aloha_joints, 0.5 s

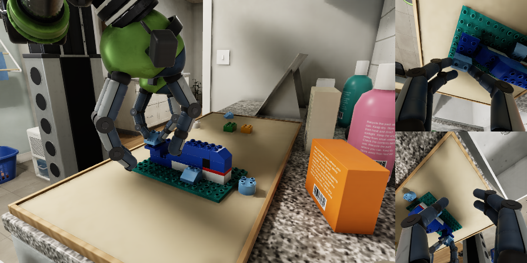R joints 26 27 77 40 -95 104, 614 -399 144, 0 0 -100, -55 -83 0, 43, tips 0 -31 145, 12 29 147, -12 30 146. L joints -51 24 72 -27 -72 -113, 477 -223 93, -6 -19 -98, 98 16 -9, 20, tips 0 20 145, 12 -22 147, -12 -12 144. Torso joints 803. Base. Camera 788 -609 251, -45 84 -30, 88 47 0
[-0.883, 0.422, 1.264, -0.465, -1.259, -1.973, 0.16, 0.000, 0.020, 0.145, 0.012, -0.022, 0.147, -0.012, -0.012, 0.144, 0.448, 0.467, 1.339, 0.694, -1.658, 1.822, 0.34, 0.000, -0.031, 0.145, 0.012, 0.029, 0.147, -0.012, 0.030, 0.146, 0.803, 0.000, 0.000, 0.000]

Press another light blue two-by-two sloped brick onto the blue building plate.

[-0.881, 0.415, 1.260, -0.464, -1.235, -1.975, 0.04, 0.000, 0.011, 0.143, 0.012, -0.007, 0.142, -0.012, -0.013, 0.144, 0.447, 0.467, 1.338, 0.694, -1.658, 1.822, 0.35, 0.000, -0.031, 0.145, 0.012, 0.030, 0.147, -0.012, 0.030, 0.146, 0.803, 0.000, 0.000, 0.000]
